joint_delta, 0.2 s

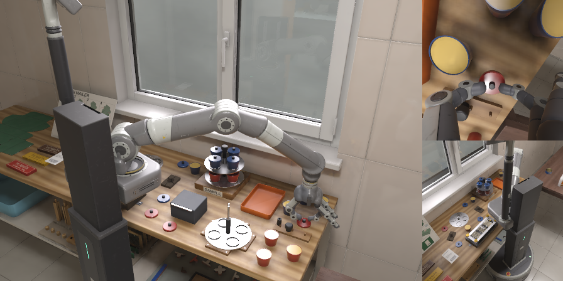R joints 50 68 9 60 -27 62 -2, 558 -502 20, 0 1 -100, 57 -82 -1, 23, tips 0 -24 158, 30 124 157, 0 22 160, -30 124 157. Torso joints 785. Base. Camera -635 -1139 1098, 62 62 -48, 70 -71 0

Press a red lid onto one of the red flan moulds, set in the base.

R500508499499502490503501t500501500i500499500m500500500r500500500
